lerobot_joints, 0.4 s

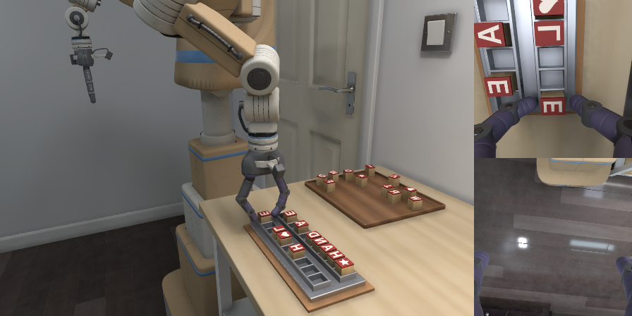R joints 121 9 -121 99 -59 26 89, 388 -129 251, 0 0 -100, 0 100 0, 126, tips 0 -74 146, 0 74 147. L joints 91 35 132 120 52 -19 -62, 104 518 45, 1 0 -100, 100 -7 0, 33, tips 0 25 146, 0 -24 147. Torso joints 577. Base. Camera 411 1083 395, -38 -86 -33, -91 42 -5
{"right_j1.pos": 121.5, "right_j2.pos": 8.5, "right_j3.pos": -121.4, "right_j4.pos": 98.7, "right_j5.pos": -59.5, "right_j6.pos": 26.4, "right_j7.pos": 88.9, "right_grip.pos": 100, "right_thumb_x.pos": 0.0, "right_thumb_y.pos": -74.4, "right_thumb_z.pos": 146.1, "right_index_x.pos": 0.0, "right_index_y.pos": 73.6, "right_index_z.pos": 146.7, "left_j1.pos": 90.8, "left_j2.pos": 34.6, "left_j3.pos": 131.9, "left_j4.pos": 119.5, "left_j5.pos": 52.0, "left_j6.pos": -19.5, "left_j7.pos": -61.7, "left_grip.pos": 26, "left_thumb_x.pos": 0.0, "left_thumb_y.pos": 24.9, "left_thumb_z.pos": 145.8, "left_index_x.pos": 0.0, "left_index_y.pos": -24.2, "left_index_z.pos": 146.6, "t1.pos": 577.3, "forward.pos": 0.0, "left.pos": 0.0, "turn_left.pos": 0.0}

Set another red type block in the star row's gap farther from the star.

{"right_j1.pos": 121.5, "right_j2.pos": 8.5, "right_j3.pos": -121.4, "right_j4.pos": 98.8, "right_j5.pos": -59.4, "right_j6.pos": 26.4, "right_j7.pos": 88.9, "right_grip.pos": 100, "right_thumb_x.pos": 0.0, "right_thumb_y.pos": -74.4, "right_thumb_z.pos": 146.1, "right_index_x.pos": 0.0, "right_index_y.pos": 73.6, "right_index_z.pos": 146.8, "left_j1.pos": 95.0, "left_j2.pos": 33.9, "left_j3.pos": 126.7, "left_j4.pos": 123.5, "left_j5.pos": 54.2, "left_j6.pos": -17.5, "left_j7.pos": -64.7, "left_grip.pos": 27, "left_thumb_x.pos": 0.0, "left_thumb_y.pos": 24.7, "left_thumb_z.pos": 145.8, "left_index_x.pos": 0.0, "left_index_y.pos": -24.4, "left_index_z.pos": 146.5, "t1.pos": 577.3, "forward.pos": 0.0, "left.pos": 0.0, "turn_left.pos": 0.0}
